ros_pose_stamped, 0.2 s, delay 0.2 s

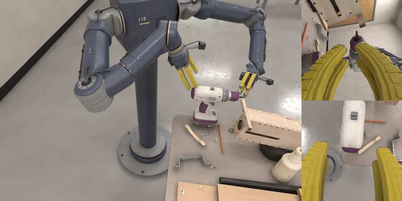R 428 26 272, 28 41 -87, 82 -58 0, 81. L 513 267 176, 49 -87 8, -7 5 100, 14. Camera 989 -453 852, -64 31 -70, 45 89 -1
right_pose: {position: {x: 0.4279, y: 0.0256, z: 0.2722}, orientation: {x: -0.858, y: -0.445, z: -0.228, w: 0.121}}
right_gripper: {position: 0.0808}
left_pose: {position: {x: 0.5133, y: 0.2666, z: 0.1761}, orientation: {x: 0.660, y: 0.160, z: 0.202, w: 0.706}}
left_gripper: {position: 0.0141}

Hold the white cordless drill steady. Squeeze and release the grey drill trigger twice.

finished: true
